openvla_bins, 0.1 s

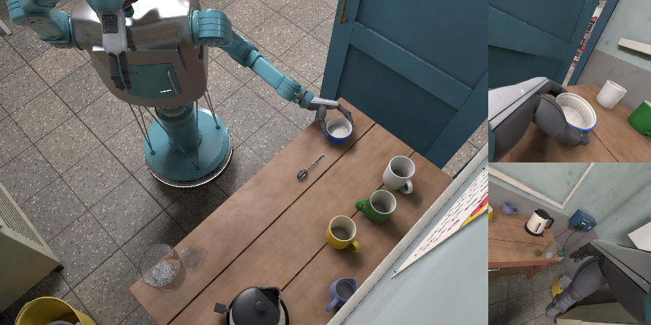R -276 -233 967, 5 46 89, -2 89 -46, 96, tips 15 -12 123, 21 106 124, 4 106 125. L 326 -115 1393, 37 93 -2, -92 36 -14, 80, tips 14 0 124, 21 -95 125, 4 -95 125. Camera 2048, -5 -46 -89

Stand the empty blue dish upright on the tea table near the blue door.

128 128 128 128 128 128 255 128 128 128 128 128 128 128 128 128 128 129 131 128 128 128 173 128 128 128 128 128 128 128 128 128
